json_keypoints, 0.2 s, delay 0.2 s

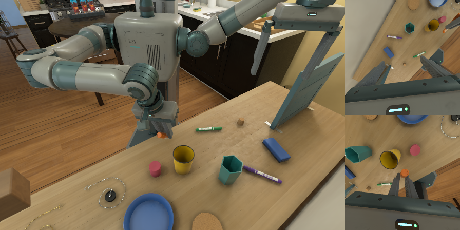R 488 188 161, -24 16 -96, -10 -99 -14, 17. L 381 505 385, 0 0 -100, 0 -100 0, 128. Camera 879 293 622, -72 -15 -67, -21 98 0
{"right": {"points": [516.3, 168.7, 276.4, 489.5, 206.2, 164.0, 485.7, 169.7, 158.9]}, "left": {"points": [381.4, 505.3, 505.1, 381.3, 431.3, 385.1, 381.2, 579.3, 385.1]}}

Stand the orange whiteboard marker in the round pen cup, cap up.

{"right": {"points": [505.8, 239.8, 296.1, 509.7, 254.2, 176.6, 513.1, 234.1, 176.1]}, "left": {"points": [381.3, 505.1, 505.2, 381.3, 431.1, 385.2, 381.3, 579.1, 385.2]}}
